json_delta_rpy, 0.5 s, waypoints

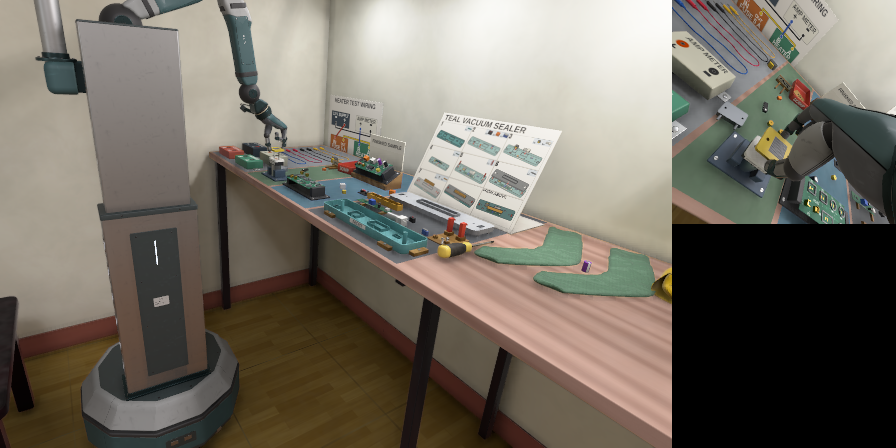R 80 -507 120, -1 -1 -100, 3 -100 1, 25, tips 15 19 124, 15 72 125, 6 45 63. Base. Camera -1398 152 428, 78 -51 -36, -53 -85 6

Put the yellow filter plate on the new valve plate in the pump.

{"arm": {"position": {"x": -0.2, "y": -0.1, "z": -8.0}, "rotation": {"roll": 0.0, "pitch": 0.1, "yaw": -0.1}, "grip": 0.10, "thumb": {"thumb_x": 0.9, "thumb_y": 10.5, "thumb_z": -1.7}, "index": {"index_x": 1.1, "index_y": -10.8, "index_z": -1.9}, "middle": {"middle_x": 0.0, "middle_y": 0.1, "middle_z": 0.0}}}
